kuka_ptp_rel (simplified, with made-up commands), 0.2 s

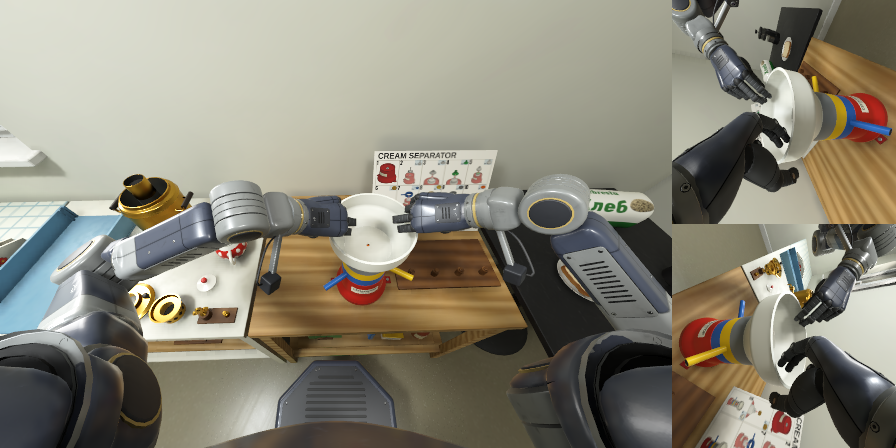R joints 78 67 -73 123 90 -68 -63, 419 -180 312, 57 1 -82, -2 100 0, 40, tips 15 19 124, 24 74 125, 6 74 125, -10 40 66, -22 39 59. L joints 39 68 -75 126 55 -71 -20, 412 15 310, 58 2 -81, -3 100 0, 40, tips 15 -20 125, 24 -74 125, 7 -75 125, -10 -41 66, -21 -39 60. Torso joints 599. Base. Head 0 52. Camera 108 -1 713, 61 0 -79, 0 -100 0

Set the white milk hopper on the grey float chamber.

R: PTP_REL {A1 -0.45, A2 3.45, A3 5.66, A4 0.03, A5 4.19, A6 -2.62, A7 2.81}
R: GRIP(39.7)
L: PTP_REL {A1 -1.03, A2 3.83, A3 5.62, A4 0.60, A5 4.87, A6 -3.90, A7 2.29}
L: GRIP(39.6)
